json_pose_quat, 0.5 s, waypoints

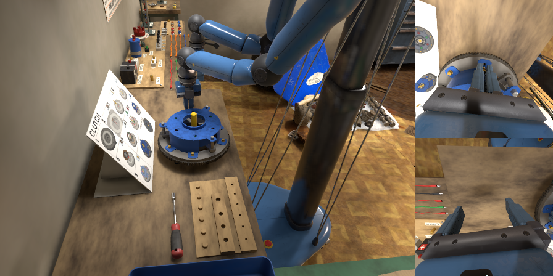R 395 -343 166, 0 0 -100, -20 98 0, 94. L 447 -114 116, 0 1 -100, -99 -10 0, 9. Base. Camera 476 855 742, -9 -78 -63, -99 10 1
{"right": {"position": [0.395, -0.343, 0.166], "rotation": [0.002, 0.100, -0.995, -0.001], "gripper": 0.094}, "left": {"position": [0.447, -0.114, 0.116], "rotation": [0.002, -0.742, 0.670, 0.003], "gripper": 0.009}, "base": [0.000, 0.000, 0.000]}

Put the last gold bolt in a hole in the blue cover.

{"right": {"position": [0.395, -0.343, 0.165]}, "left": {"position": [0.447, -0.114, 0.109], "rotation": [0.002, -0.742, 0.670, 0.002], "gripper": 0.000}}
